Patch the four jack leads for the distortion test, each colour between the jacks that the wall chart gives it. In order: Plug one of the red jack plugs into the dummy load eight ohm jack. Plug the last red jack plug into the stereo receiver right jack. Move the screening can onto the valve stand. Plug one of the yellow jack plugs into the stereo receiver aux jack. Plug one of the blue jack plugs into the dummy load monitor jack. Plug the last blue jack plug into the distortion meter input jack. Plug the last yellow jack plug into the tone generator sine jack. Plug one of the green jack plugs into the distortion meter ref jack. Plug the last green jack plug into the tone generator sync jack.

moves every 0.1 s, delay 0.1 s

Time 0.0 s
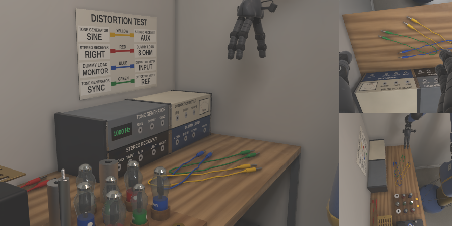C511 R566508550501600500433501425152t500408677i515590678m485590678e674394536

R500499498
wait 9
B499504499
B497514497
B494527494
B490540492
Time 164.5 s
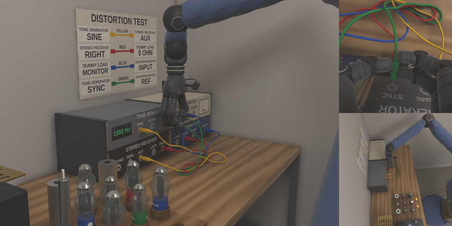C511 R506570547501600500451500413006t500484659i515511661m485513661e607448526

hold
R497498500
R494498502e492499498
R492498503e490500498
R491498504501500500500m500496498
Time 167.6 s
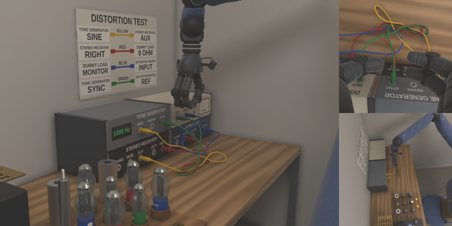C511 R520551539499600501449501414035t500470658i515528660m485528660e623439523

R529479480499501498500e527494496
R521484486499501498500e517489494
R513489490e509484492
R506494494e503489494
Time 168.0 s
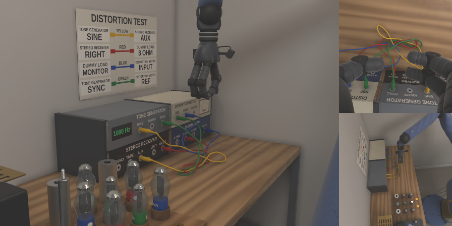C511 R530543532500600501447501415035t500470658i515528660m485528660e636434521

hold
hold
hold
hold
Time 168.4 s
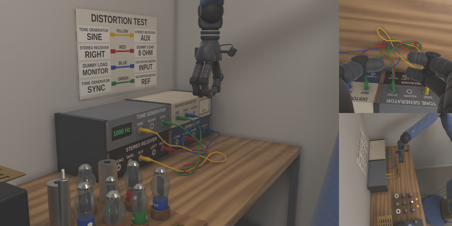C511 R532542531500600500447500415035t500470658i515528660m485528660e637430519

hold
hold
hold
hold
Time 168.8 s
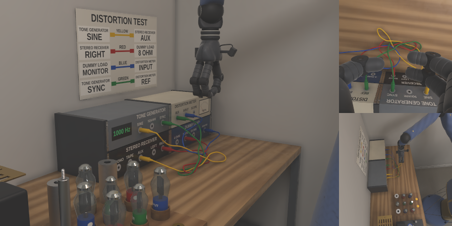C511 R532542531500600500447500415035t500470658i515528660m485528660e637430519

hold
hold
hold
hold
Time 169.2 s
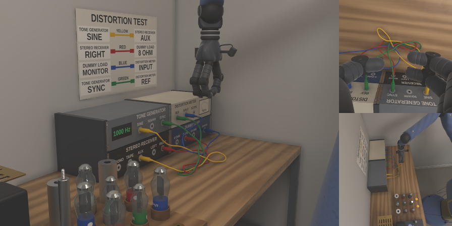C511 R532542531500600500447500415035t500470658i515528660m485528660e637430519

done
